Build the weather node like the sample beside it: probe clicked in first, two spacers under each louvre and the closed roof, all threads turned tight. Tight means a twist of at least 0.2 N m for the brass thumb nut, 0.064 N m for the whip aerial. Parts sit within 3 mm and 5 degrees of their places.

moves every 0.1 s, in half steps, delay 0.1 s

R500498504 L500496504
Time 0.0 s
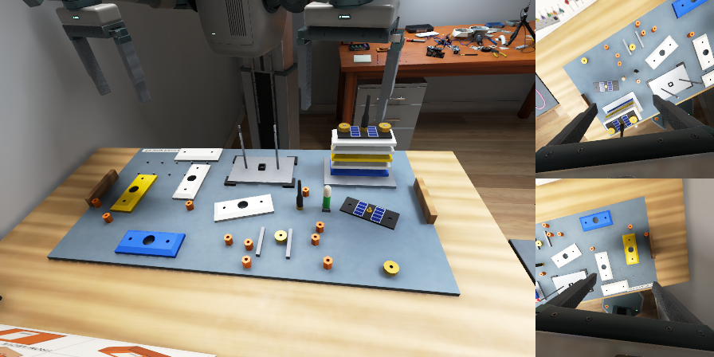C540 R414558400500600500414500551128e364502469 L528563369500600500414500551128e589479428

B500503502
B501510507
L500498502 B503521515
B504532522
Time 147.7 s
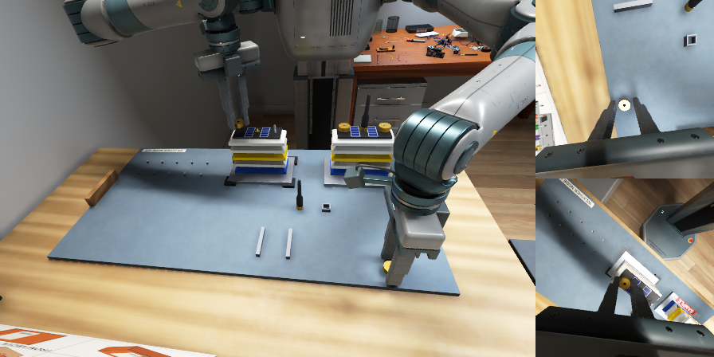C540 R475583401500600500592500538024e398524436 L544617320500600500516500599040e608538376

R503512501
R503514501
R501514502
hold
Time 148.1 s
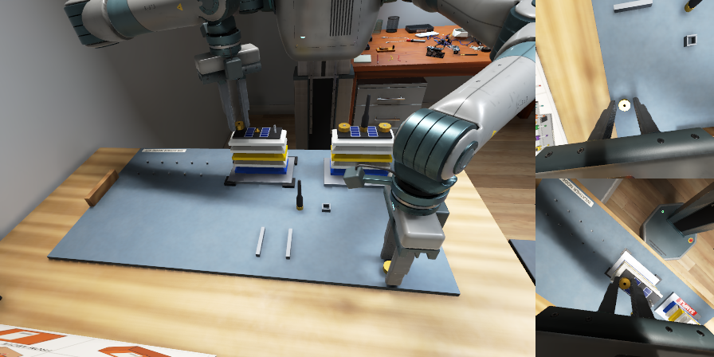C540 R475584401500600501592500538024e399525435 L544617320500600500516500599040e608538376

hold
hold
R503502503500546500500
R503502503500590500500e499494498
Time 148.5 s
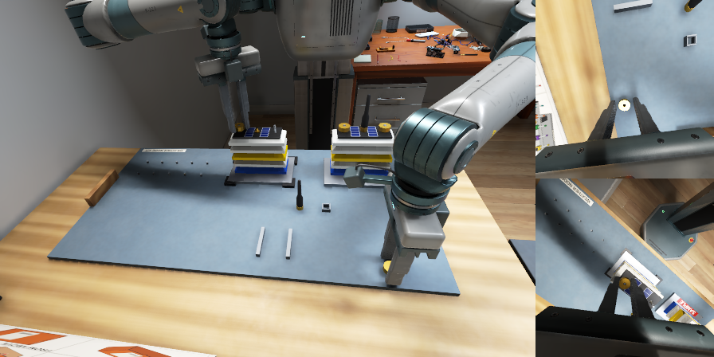C540 R475585401500600500592500538024e398525436 L544617320500600500516500599040e608538376

R503500503500630500500
R501500504500646500500
R501500504500650500500
R501500504500652500500
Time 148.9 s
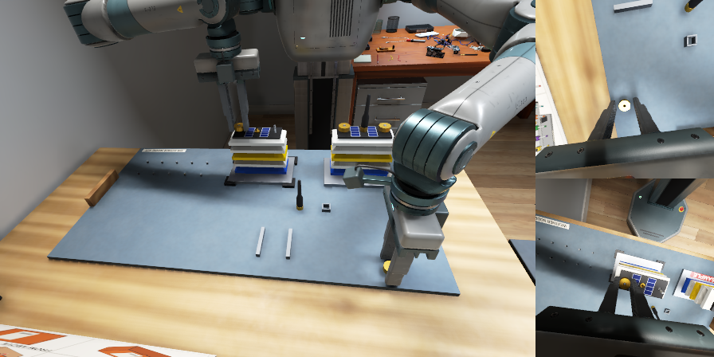C540 R475585401500600500600500494024e398524436 L544618320500600500516500599040e608539376

R501500504500652500500
R501500504500654500500
R503500503500654500500e501498497
R503500503500654500500
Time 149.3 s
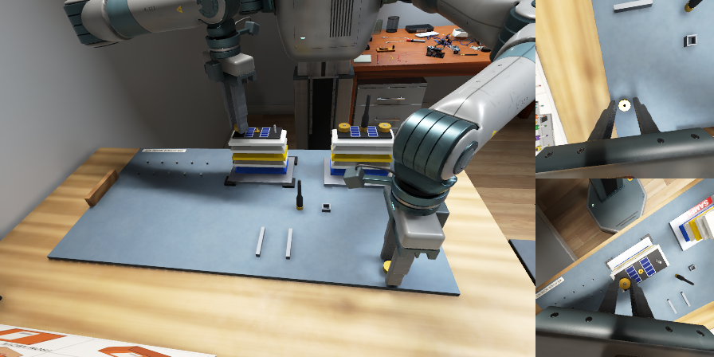C540 R475585401500600500556500417023e398524436 L544617320500600500516500599040e608539376

R503500503500652500500
R503500503500652500500e500494500
R503500503500652500500
R503500503500652500500
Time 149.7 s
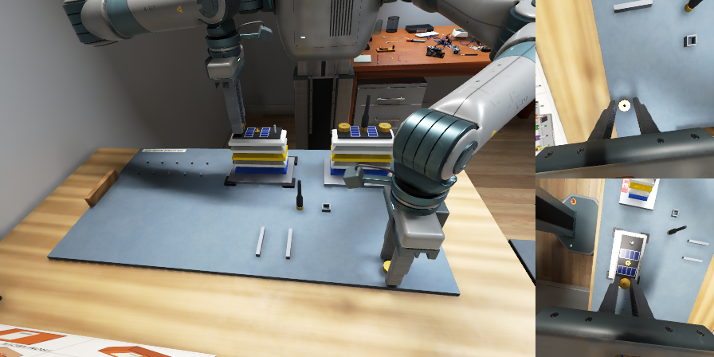C540 R475585401500600500477500403023e398524436 L544617320500600500516500599040e608538376

R503500503500652500500
R503500503500652500500
R503500503500652500500e503498497
R503500503500652500500
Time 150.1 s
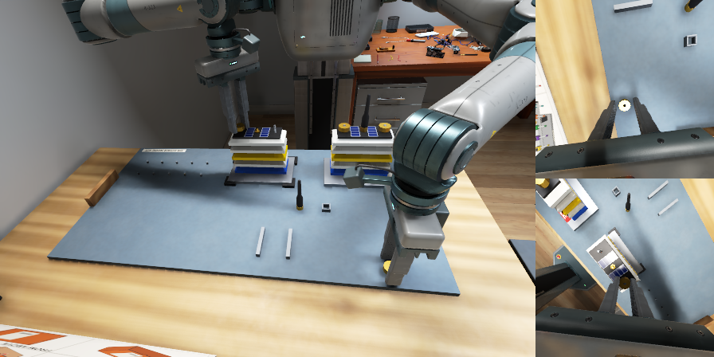C540 R475585401500600500413500452023e398523436 L544617320500600500516500599040e608538376

R503500503502652499500
R503500503502652499500e501496497 Le494502500
R503500503500652500500
R503500503500654500500
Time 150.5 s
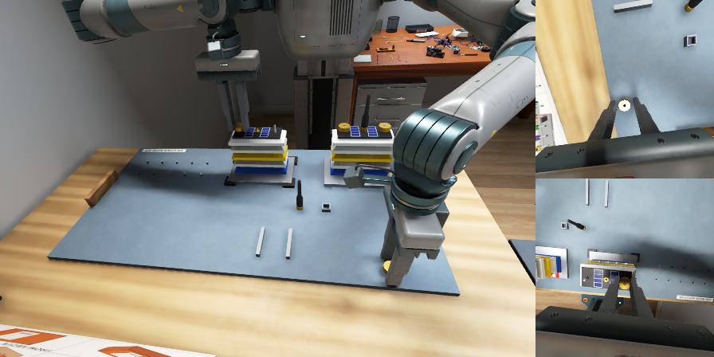C540 R475585401500600500405500531023e398522436 L544617320500600500516500599040e608538376

R503500503500656500500
R503500503500658500500e498494501
R503500503500650500500 Le494502500
R503500503500610500500
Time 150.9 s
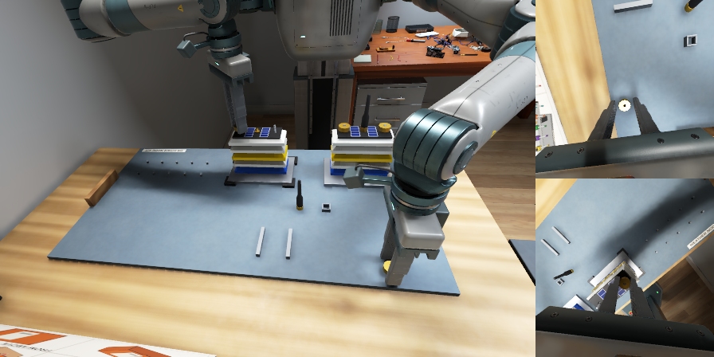C540 R475585401500600500460500592023e398521436 L544617320500600500516500599040e608538376

R503500503500564500500
hold
hold
hold
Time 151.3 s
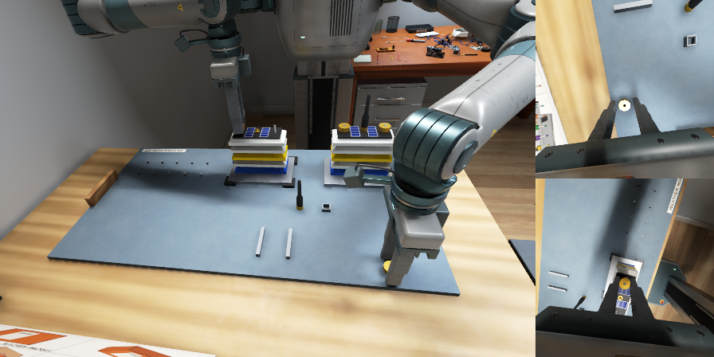C540 R475585401500600500507500600023e398519436 L544617320500600500516500599040e608538376

hold
R503500503499500498510
hold
hold
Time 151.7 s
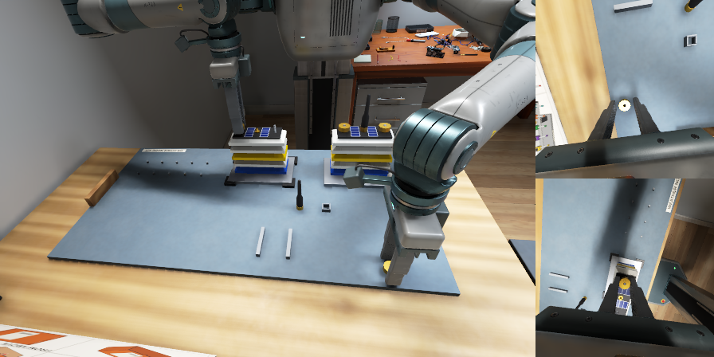C540 R475585401500600500508500600023e398519436 L544617320500600500516500599040e608538376

hold
R501498502500474500500
R501498502501428502500
R501498502501384502500
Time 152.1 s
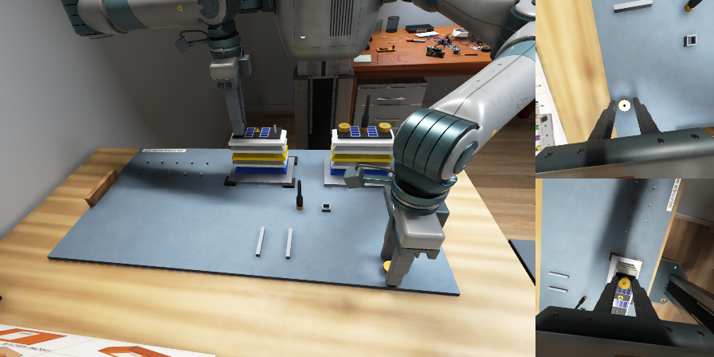C540 R475586401501600500506500600033e398520436 L544617320500600500516500599040e608538376

R501498502500358500500
R501498502500348500500
R501498502500346500500
R503498501500344500500
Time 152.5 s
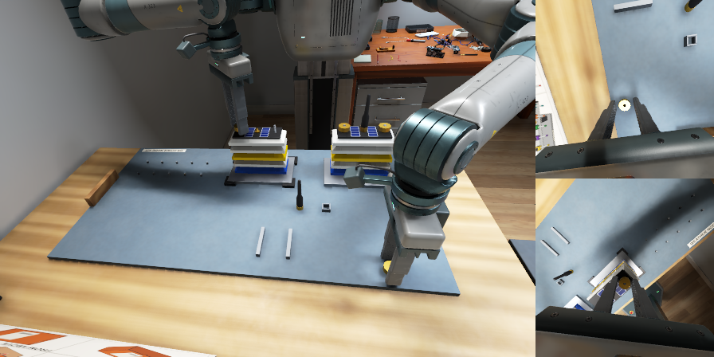C540 R475586401500600500443500582033e398521436 L544617320500600500516500599040e608538376

R503498501500342500500
R503498501500342500500e501506497
R501498502498342501500
R501498504498344501500
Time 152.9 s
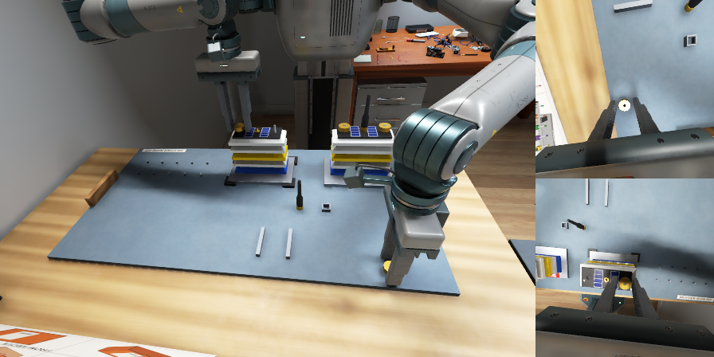C540 R475586401500600500401500511033e398523436 L544617320500600500516500599040e608538376

R501498504498344501500
R501498502500344500500e501504497
R503498501500342500500
R503498501500342500500
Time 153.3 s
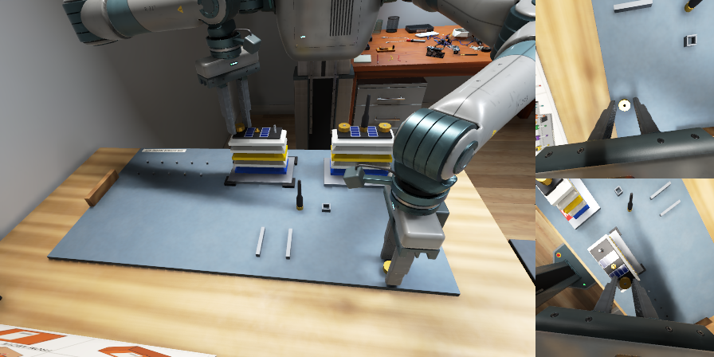C540 R475586401500600500426500432033e398523436 L544617320500600500516500599040e608538376

R503498501500342500500
R503498501498344501500e502504495
R501498502498344501500
R501498502498344501500
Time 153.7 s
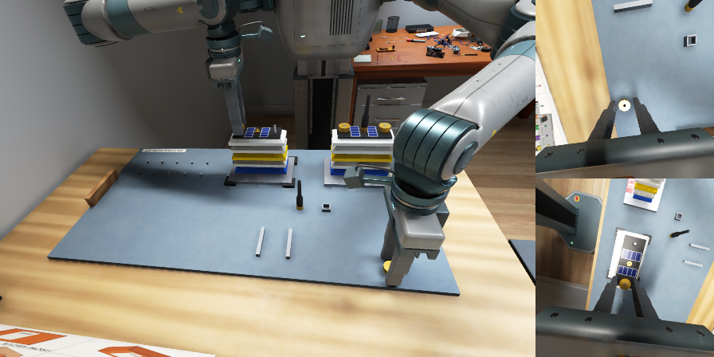C540 R475585401500600500503500400033e398524436 L544618320500600500516500599040e608538376

R501498502500342500500
R503498501500342500500e501504497
R503498501500342500500
R503498503500344500500
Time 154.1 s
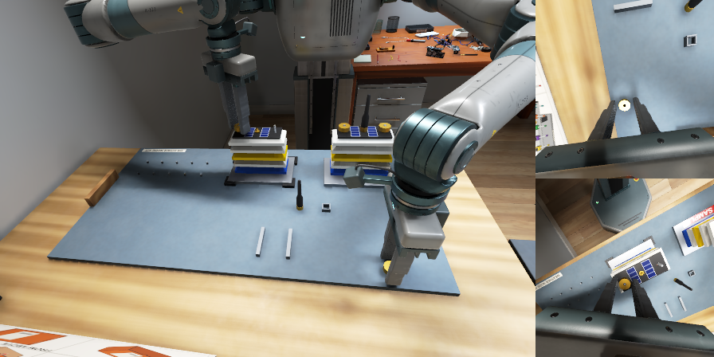C540 R475586401500600500577500436033e398525436 L544617320500600500516500599040e608538376

R501498504500344500500
R501498504500344500500e503504497
R501498502500342500500
R501498502500342500500
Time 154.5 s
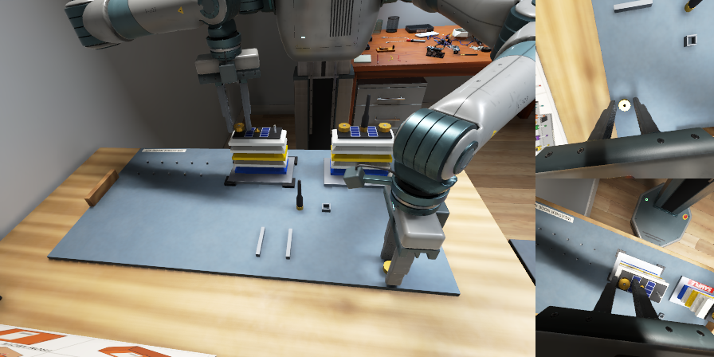C540 R475585401500600500599500516033e398525436 L544617320500600500516500599040e608538376

R503498501500356500500
R503498501500400500500
R503498503499446498482
hold
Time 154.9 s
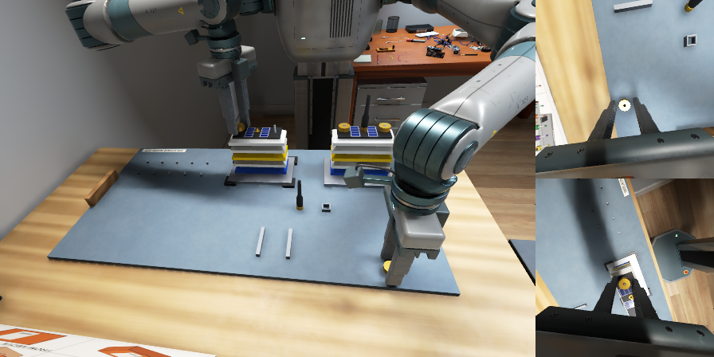C540 R475585401500600500559500581033e399526436 L544617320500600500516500599040e608538376

hold
hold
R501498504500514500500
R501498504500556500500e500494500
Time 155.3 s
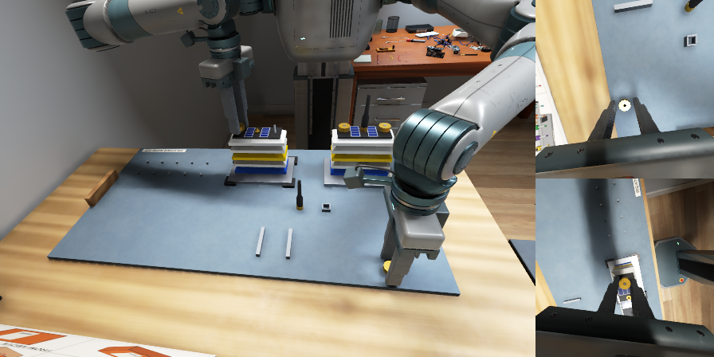C540 R475585401500600500551500586025e398526436 L544617320500600500516500599040e608538376

R501498504500602500500
R501498504500636500500
R501498504500652500500
R501498504500658500500e505494496
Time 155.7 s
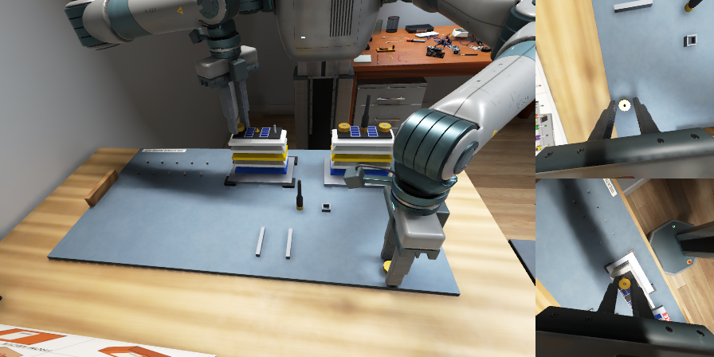C540 R475585401500600500581500559025e398525436 L544617320500600500516500599040e608538376

R501500504500660500500
R503500503502660499500
R503500503502660499500
R503500503502658499500
